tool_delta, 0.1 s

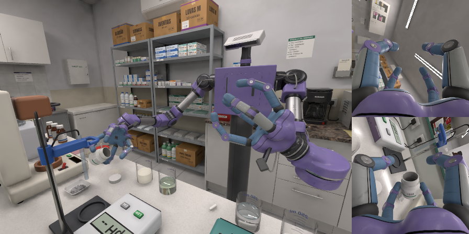R -305 297 622, -7 24 -97, -96 -27 0, 98, tips 0 -68 179, 68 0 179, 3 50 180, -49 -4 180. L 144 66 436, -74 -57 34, -26 -23 -94, 91, tips 0 55 179, 55 0 179, -1 -56 179, -54 0 178. Camera 446, -1 24 97, 100 3 0

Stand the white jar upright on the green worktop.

R487468469513509545485t500499500i500500500m497493499r506504498 L500500500500500500499t500501500i500500500m500500500r500500500
